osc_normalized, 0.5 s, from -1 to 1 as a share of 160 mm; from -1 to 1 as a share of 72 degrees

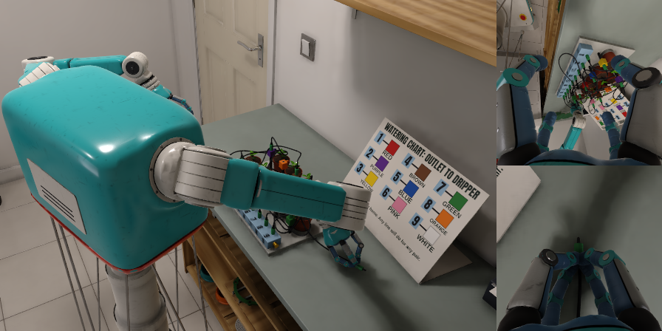R 435 -418 40, 2 -69 -72, -72 49 -49, 1, tips 0 -6 120, 5 0 119, 0 9 122, -9 0 122. L 395 254 238, 22 -49 -84, 74 65 -18, 99, tips 0 56 123, 56 0 123, 0 -56 123, -56 0 124. Base. Camera -406 -787 1003, 60 54 -59, 67 -74 0

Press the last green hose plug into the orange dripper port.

[0.152, 0.006, 0.470, 0.032, -0.082, -0.031, 1.00, 0.000, 0.000, 0.000, 0.000, 0.000, 0.000, 0.000, 0.000, 0.000, 0.000, 0.000, 0.000, 0.000, 0.000, 0.000, 0.000, 0.000, 0.000, -0.58, 0.000, 0.000, 0.000, 0.000, 0.000, 0.000, 0.000, 0.000, 0.000, 0.000, 0.000, 0.000, 0.000, 0.000, 0.000]
